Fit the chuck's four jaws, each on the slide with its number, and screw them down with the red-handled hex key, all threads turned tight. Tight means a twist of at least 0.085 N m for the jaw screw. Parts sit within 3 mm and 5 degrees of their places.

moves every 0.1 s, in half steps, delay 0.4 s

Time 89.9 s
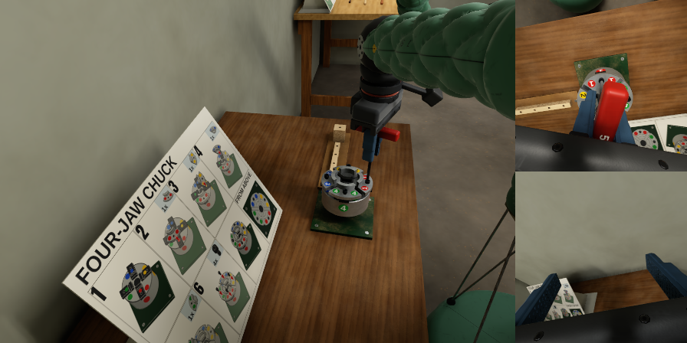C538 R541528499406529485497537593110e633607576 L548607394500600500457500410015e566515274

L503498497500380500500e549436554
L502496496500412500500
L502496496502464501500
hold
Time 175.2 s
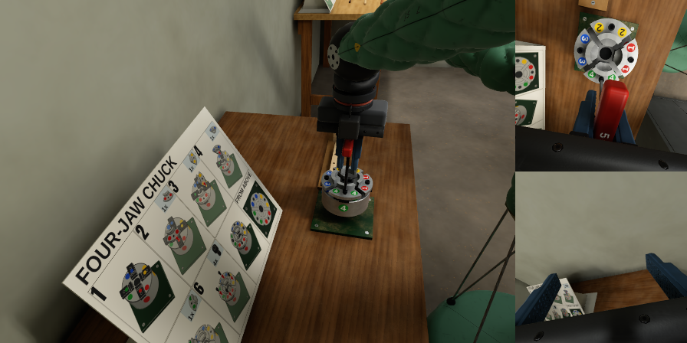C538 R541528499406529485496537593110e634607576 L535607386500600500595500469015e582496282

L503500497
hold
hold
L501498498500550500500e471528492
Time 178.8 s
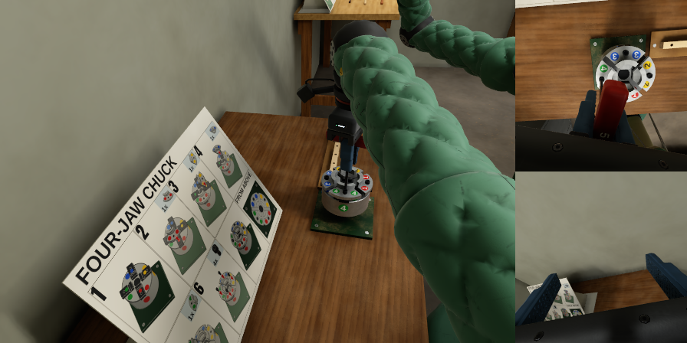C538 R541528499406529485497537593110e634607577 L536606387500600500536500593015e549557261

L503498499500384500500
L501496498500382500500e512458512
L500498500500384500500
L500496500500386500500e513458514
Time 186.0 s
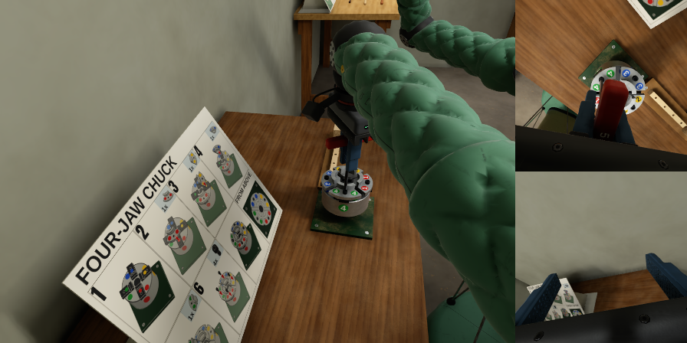C538 R541528499406530485497537593110e634607577 L536606387500600500466500594015e551550262

L501498498500386500500
L500496500500382500500e516454518
L501498498500384500500
L502498496500386500500e520452519
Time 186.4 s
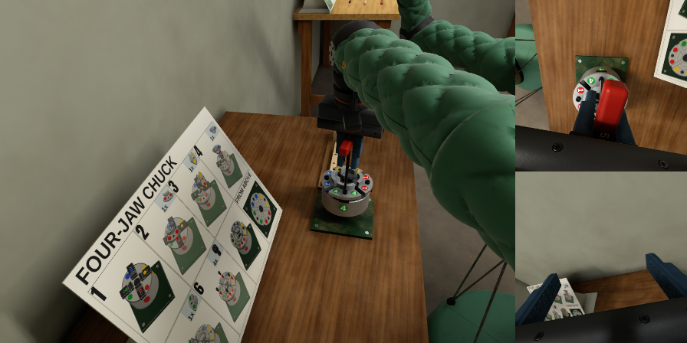C538 R541528499406529485497537593110e634606577 L536606387500600500407500536015e555541263

L502498496500382500500
L501496498500380500500e524446525
L502498496500382500500
L502496496500382500500e527446529
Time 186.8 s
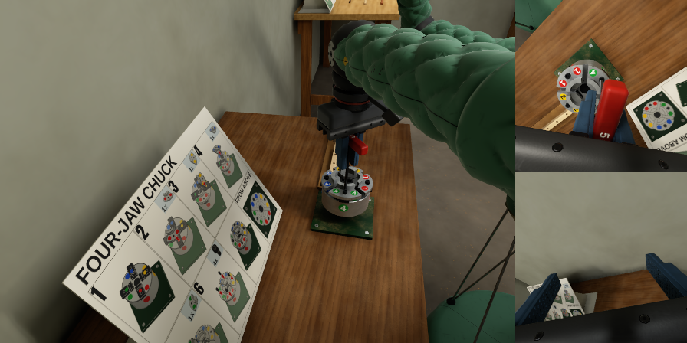C538 R541528499406529485497537593110e634606577 L535607387500600500412500453015e560531265

L502498496500380500500e531442535
L502496496500376500500
L502496496500380500500e534440543
L502496496500380500500
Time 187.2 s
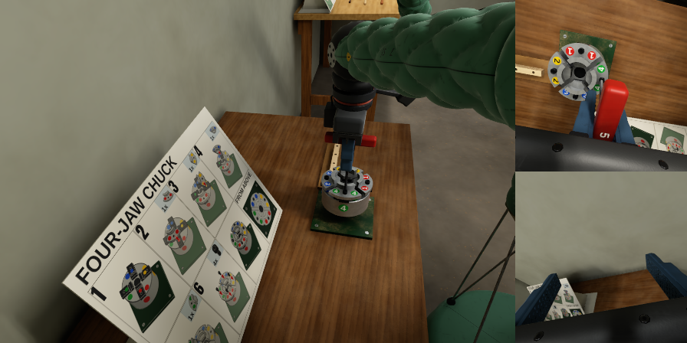C538 R541528499406530485497537593110e634606577 L535607387500600500491500400015e568516270

L503498497499412502500
L503498497499456502500e512478527
L502498496502490501500
hold
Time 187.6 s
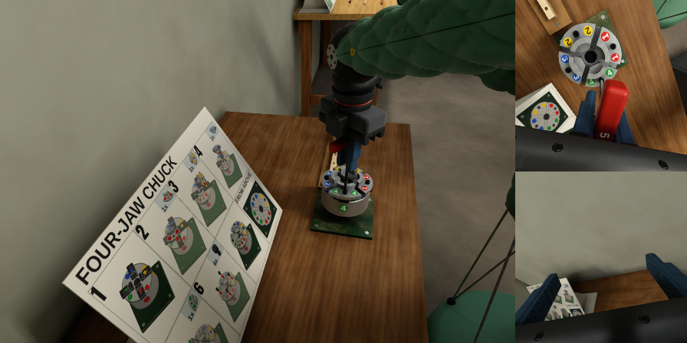C538 R541528499406529485497537593110e634606577 L535606387501600500572500430015e577502278

L502498496500500500500
L503498497500474500500
L503498497500434500500e518468540
L503498497500434500500
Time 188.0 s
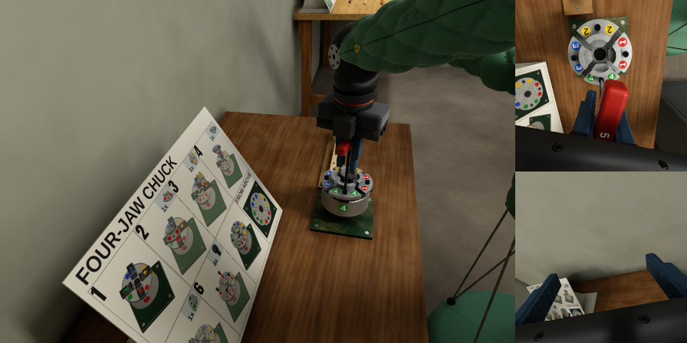C538 R541528499406530485497537593110e634606576 L535607387500600500584500446015e580499280

L503498499500468500500
L501502498500492500500
L500504496
L502504496
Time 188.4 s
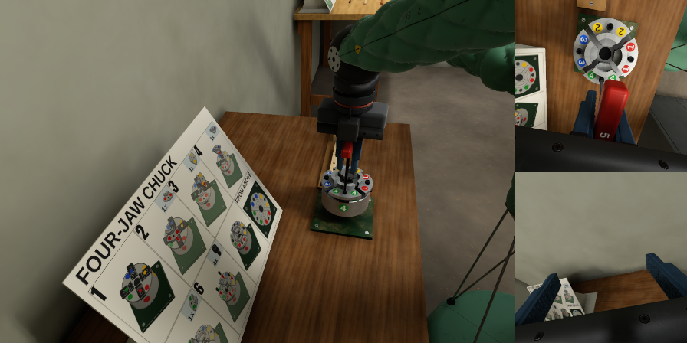C538 R541528499406530485497537593110e634606577 L535607386500600500596500473015e582495283

L503504497
hold
hold
hold
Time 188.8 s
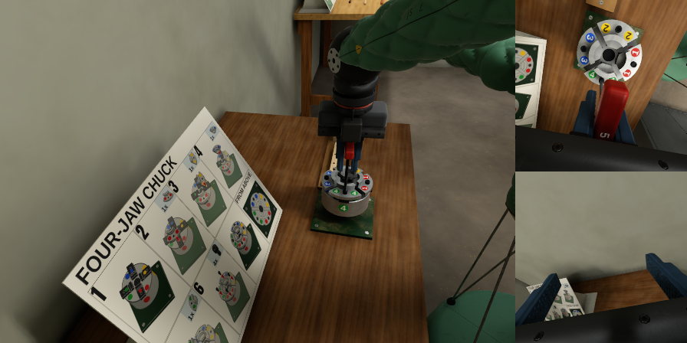C538 R541528499406530485497537593110e634606577 L535608386500600500598500480015e584493285

L501500498500508500500
L501498498500550500500e468532484
L501498498500594500500
L501498498500618500500e441572455
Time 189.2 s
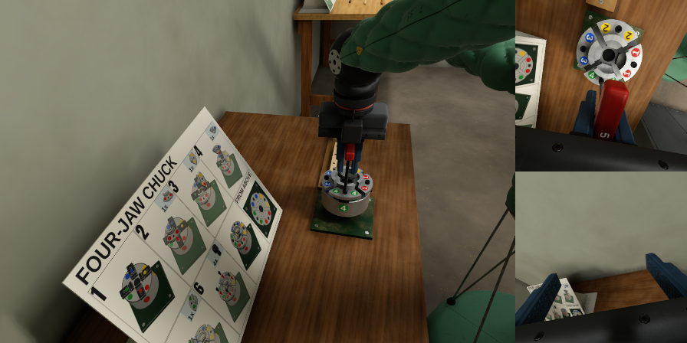C538 R541528499406529485497537593110e634606577 L535608386500600500598500480015e584493285

L501498498501620498500e443574460
L500498500501622498500e447572466
L502498501500620500500
L504498502502622501500e451570477
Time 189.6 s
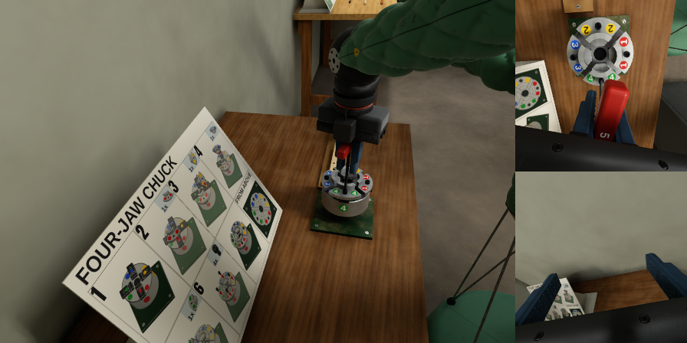C538 R541528499406530485497537593110e634606577 L535608387500600500571500430015e577503278

L504498502502620501500
L504498500500622500500e457566484
L503498499501620498500e462562488
L504498500501616498500
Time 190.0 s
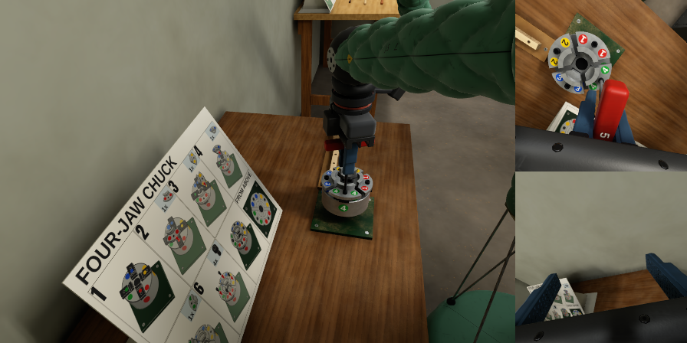C538 R541528499406530485497537593110e634606577 L535608387500600500490500400015e568516270

L504500500500614500500e466558492
L505500498500616500500e469554496
L505498498500616500500e471552496
L503498497500616500500
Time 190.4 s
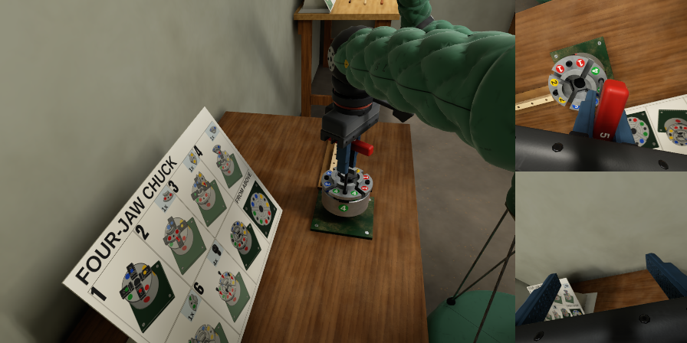C538 R541528499406529485496537593110e634606577 L535608387500600500417500445015e561529265

L503500497501614498500e473552497
L503500497501614498500
L503500497500618500500e477548499
L503500497500618500500
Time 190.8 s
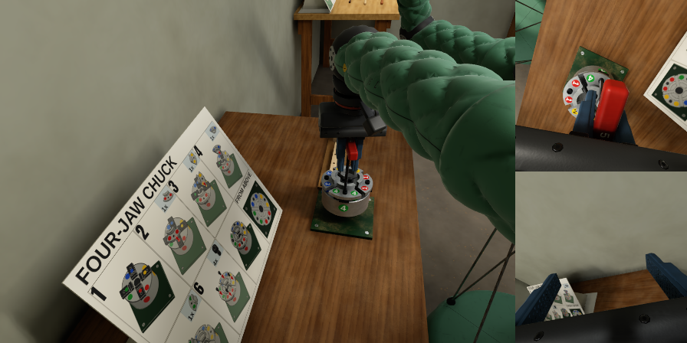C538 R541528499406529485497537593110e634606577 L536608387500600500404500527015e556540263

L504500495500616500500e480546502
L504500495502614501500
L504498495502616501500e482546501
L502498496500616500500e482540506
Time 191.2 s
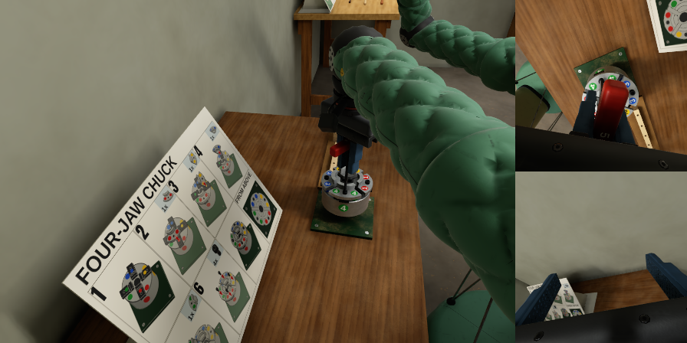C538 R541528499406529485497537593110e634606577 L536608387501600500457500590015e552549262

L502498496500616500500
L502496496500596500500e486534507
L502488496500542500500
L503482499500486500500
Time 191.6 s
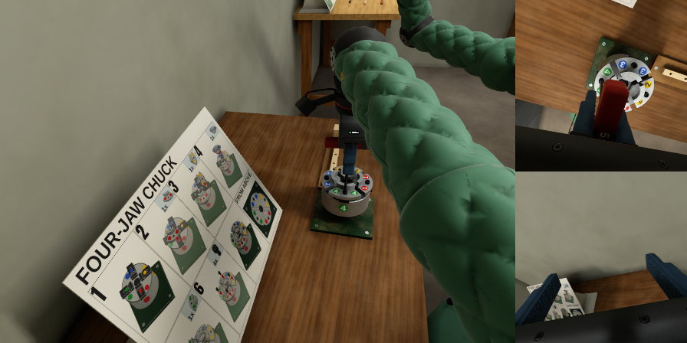C538 R541528499406530485497537593110e634606577 L536608387500600500539500592015e549557261

L503486499500432500500e503476508
Re490510498 L504494500500398500500e508466508
L503498499500386500500
L502498501500384500500e509464510
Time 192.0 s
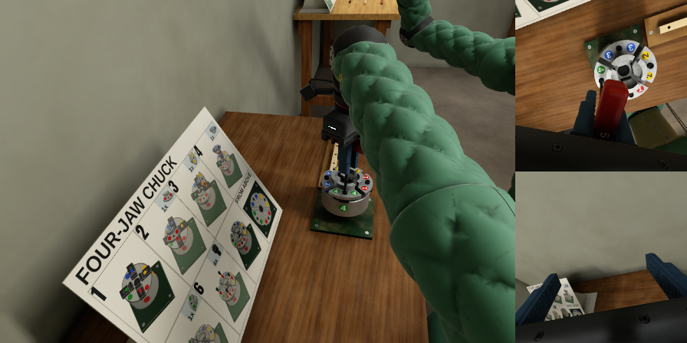C538 R541528499406530485497537593110e634606577 L536607386500600500568500573015e548560261

L502498501500386500500
L503496499500386500500e511460509
L503498499500386500500
L500496500500386500500e512460512
